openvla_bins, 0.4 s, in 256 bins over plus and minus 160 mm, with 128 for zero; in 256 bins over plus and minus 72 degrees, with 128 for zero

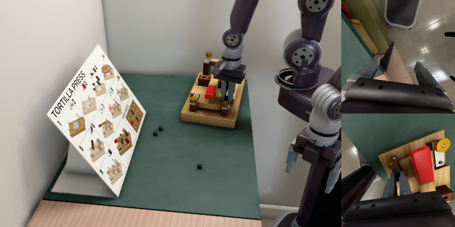R 195 -57 1258, 0 83 56, -90 -24 36, 13. L 351 160 920, 0 83 56, 73 38 -57, 94. Base. Camera 1602, -1 -83 -56

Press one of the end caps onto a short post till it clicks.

127 123 125 128 128 128 0 128 128 128 128 128 128 255 128 128 128
